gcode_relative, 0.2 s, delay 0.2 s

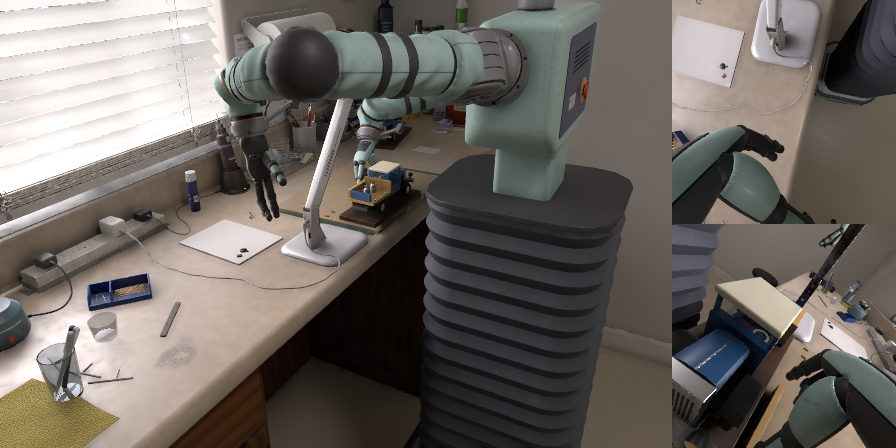R 419 -144 44, -19 2 -98, 9 100 0, 59, tips 13 -9 103, 13 88 104, 6 36 62. L 300 398 231, -71 41 -57, -49 29 82, 81, tips 13 10 103, 18 -89 104, 3 -90 105. Base. Camera -273 1112 612, 49 -76 -43, -85 -52 -4

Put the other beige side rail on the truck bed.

T1 G91 G1 X0.0 Y-0.3 Z-3.5 A0.0 B0.0 C0.0 S49.2
T1 M100 (thumb) 0.0 8.1 1.0
T1 M100 (index) 0.0 -7.2 1.4
